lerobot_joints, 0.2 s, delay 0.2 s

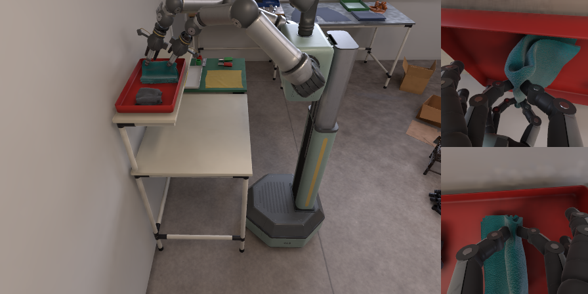R joints 117 5 -111 48 -70 14 -134, 786 -75 416, 50 5 -87, 3 -100 -4, 4, tips 0 -14 144, 23 78 145, 0 8 145, -23 77 145. L joints 137 -1 -127 86 -42 13 90, 677 -78 412, 59 -19 -79, 11 98 -15, 4, tips 0 16 143, 23 -78 145, 0 -5 147, -23 -78 145. Torso joints 768. Base. Camera 366 1243 1039, 4 -74 -67, -100 -3 -2
{"right_j1.pos": 117.5, "right_j2.pos": 4.7, "right_j3.pos": -110.5, "right_j4.pos": 47.9, "right_j5.pos": -70.4, "right_j6.pos": 13.7, "right_j7.pos": -134.4, "right_grip.pos": 3, "right_thumb_x.pos": 0.0, "right_thumb_y.pos": -13.8, "right_thumb_z.pos": 143.7, "right_index_x.pos": 23.0, "right_index_y.pos": 77.9, "right_index_z.pos": 144.8, "right_middle_x.pos": 0.0, "right_middle_y.pos": 7.8, "right_middle_z.pos": 144.9, "right_ring_x.pos": -23.0, "right_ring_y.pos": 77.3, "right_ring_z.pos": 145.0, "left_j1.pos": 137.1, "left_j2.pos": -1.2, "left_j3.pos": -127.0, "left_j4.pos": 85.5, "left_j5.pos": -42.4, "left_j6.pos": 12.9, "left_j7.pos": 89.9, "left_grip.pos": 3, "left_thumb_x.pos": 0.0, "left_thumb_y.pos": 16.4, "left_thumb_z.pos": 142.7, "left_index_x.pos": 23.0, "left_index_y.pos": -77.6, "left_index_z.pos": 145.0, "left_middle_x.pos": 0.0, "left_middle_y.pos": -5.0, "left_middle_z.pos": 146.7, "left_ring_x.pos": -23.0, "left_ring_y.pos": -78.0, "left_ring_z.pos": 145.2, "t1.pos": 767.6, "forward.pos": 0.0, "left.pos": 0.0, "turn_left.pos": 0.0}

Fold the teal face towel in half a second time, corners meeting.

{"right_j1.pos": 118.9, "right_j2.pos": 5.4, "right_j3.pos": -106.8, "right_j4.pos": 48.9, "right_j5.pos": -67.7, "right_j6.pos": 14.7, "right_j7.pos": -133.8, "right_grip.pos": 0, "right_thumb_x.pos": 0.0, "right_thumb_y.pos": 7.4, "right_thumb_z.pos": 133.1, "right_index_x.pos": 23.0, "right_index_y.pos": 78.5, "right_index_z.pos": 144.7, "right_middle_x.pos": 0.0, "right_middle_y.pos": -23.5, "right_middle_z.pos": 125.1, "right_ring_x.pos": -23.0, "right_ring_y.pos": 78.1, "right_ring_z.pos": 144.9, "left_j1.pos": 140.9, "left_j2.pos": -1.0, "left_j3.pos": -126.4, "left_j4.pos": 85.7, "left_j5.pos": -49.4, "left_j6.pos": 14.0, "left_j7.pos": 88.4, "left_grip.pos": 0, "left_thumb_x.pos": 0.0, "left_thumb_y.pos": -3.0, "left_thumb_z.pos": 133.7, "left_index_x.pos": 23.0, "left_index_y.pos": -77.4, "left_index_z.pos": 145.1, "left_middle_x.pos": 0.0, "left_middle_y.pos": 29.7, "left_middle_z.pos": 121.3, "left_ring_x.pos": -23.0, "left_ring_y.pos": -78.2, "left_ring_z.pos": 145.3, "t1.pos": 767.3, "forward.pos": 0.0, "left.pos": -0.1, "turn_left.pos": 0.0}
